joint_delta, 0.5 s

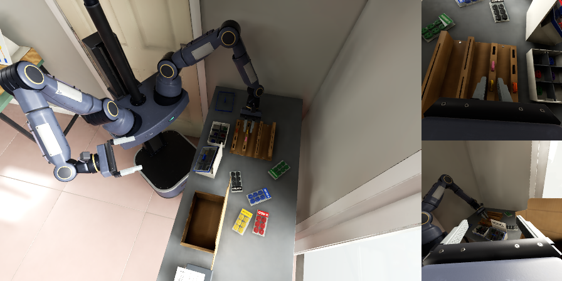R joints 38 4 3 117 62 83 56, 385 -219 393, 39 91 -16, 90 -41 -12, 110. L joints 33 47 -3 92 37 38 54, 500 333 51, 31 -50 -81, -85 -53 0, 25. Torso joints 575. Base. Camera 869 -263 1131, -38 32 -87, 70 71 -4

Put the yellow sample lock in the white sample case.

L504508502496502497494483 B500500500
